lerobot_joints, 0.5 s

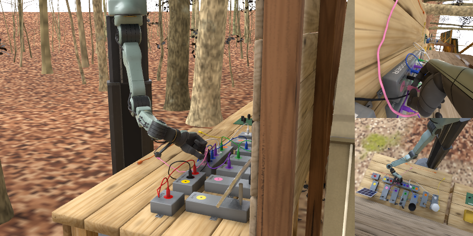R joints -7 27 63 63 -99 -162, 604 283 80, 36 75 -56, -90 43 0, 0, tips 22 41 129, 25 67 132, 8 54 76, -14 52 67. Torso joints 688. Base. Camera 2149 -120 625, -96 17 -23, 18 98 -2
{"j1.pos": -6.9, "j2.pos": 27.2, "j3.pos": 63.3, "j4.pos": 63.3, "j5.pos": -98.7, "j6.pos": -161.9, "grip.pos": 0, "thumb_x.pos": 22.1, "thumb_y.pos": 40.9, "thumb_z.pos": 129.0, "index_x.pos": 24.5, "index_y.pos": 66.9, "index_z.pos": 131.7, "middle_x.pos": 8.4, "middle_y.pos": 53.8, "middle_z.pos": 75.5, "ring_x.pos": -13.5, "ring_y.pos": 51.8, "ring_z.pos": 67.5, "t1.pos": 688.1, "forward.pos": 0.0, "left.pos": 0.0, "turn_left.pos": 0.0}

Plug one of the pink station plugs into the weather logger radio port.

{"j1.pos": -6.8, "j2.pos": 26.7, "j3.pos": 64.5, "j4.pos": 63.4, "j5.pos": -99.2, "j6.pos": -161.3, "grip.pos": 0, "thumb_x.pos": 22.4, "thumb_y.pos": 46.0, "thumb_z.pos": 126.9, "index_x.pos": 25.7, "index_y.pos": 60.9, "index_z.pos": 128.6, "middle_x.pos": 8.4, "middle_y.pos": 53.8, "middle_z.pos": 75.4, "ring_x.pos": -13.5, "ring_y.pos": 51.9, "ring_z.pos": 67.5, "t1.pos": 688.1, "forward.pos": -0.1, "left.pos": 0.0, "turn_left.pos": 0.0}
